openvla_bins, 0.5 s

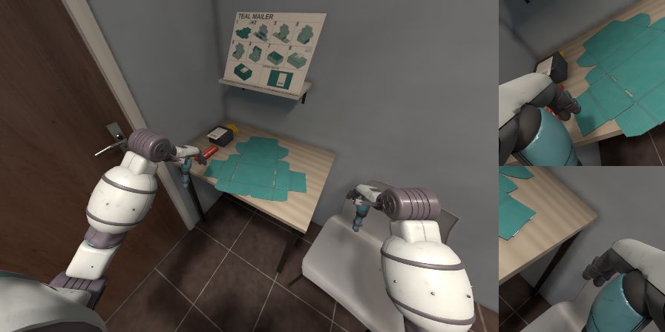R 409 175 651, 0 73 69, 30 -66 69, 119, tips 21 -14 152, 30 130 154, 6 130 155. L -235 28 715, 0 72 69, -30 66 -69, 119, tips 21 13 152, 30 -130 154, 6 -130 154. Base. Head 18 44. Camera 1423, 0 -72 -69

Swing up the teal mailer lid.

128 128 128 128 128 128 255 128 128 128 128 128 128 128 128 128 128 128 128 128 128 128 184 128 128 128 123 128 127 130 185 79 128 128 128 128 128
